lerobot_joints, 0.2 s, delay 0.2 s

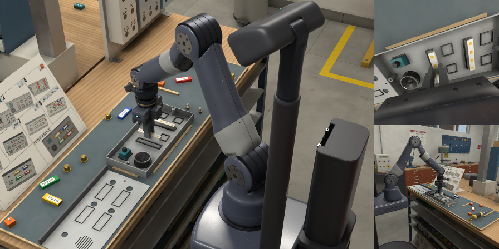R joints 20 38 93 0 50 -20, 469 -152 59, 0 0 -100, -1 -100 0, 13. Torso joints 542. Base. Camera -318 1062 1293, 36 -68 -64, -89 -46 -2
{"j1.pos": 20.4, "j2.pos": 37.9, "j3.pos": 92.5, "j4.pos": -0.1, "j5.pos": 49.7, "j6.pos": -19.9, "grip.pos": 12, "t1.pos": 542.2, "forward.pos": 0.0, "left.pos": 0.0, "turn_left.pos": 0.0}

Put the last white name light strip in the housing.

{"j1.pos": 19.2, "j2.pos": 38.7, "j3.pos": 93.3, "j4.pos": -0.3, "j5.pos": 48.2, "j6.pos": -18.6, "grip.pos": 0, "t1.pos": 542.2, "forward.pos": 0.0, "left.pos": -0.1, "turn_left.pos": 0.0}
